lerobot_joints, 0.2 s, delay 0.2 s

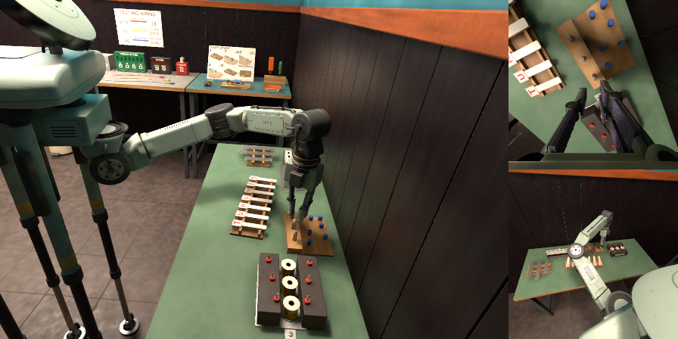R joints -18 105 78 79 -103 -104 69, 750 -220 128, -1 -1 -100, 74 -67 0, 21. Torso joints 618. Base. Camera 511 -833 607, 16 86 -49, 99 -15 6
{"j1.pos": -18.4, "j2.pos": 105.1, "j3.pos": 78.1, "j4.pos": 78.6, "j5.pos": -103.3, "j6.pos": -104.1, "j7.pos": 68.6, "grip.pos": 18, "t1.pos": 618.3, "forward.pos": 0.0, "left.pos": 0.0, "turn_left.pos": 0.0}

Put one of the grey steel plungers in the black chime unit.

{"j1.pos": -18.6, "j2.pos": 104.8, "j3.pos": 78.2, "j4.pos": 79.3, "j5.pos": -102.9, "j6.pos": -103.7, "j7.pos": 68.4, "grip.pos": 18, "t1.pos": 618.3, "forward.pos": 0.0, "left.pos": 0.0, "turn_left.pos": 0.0}
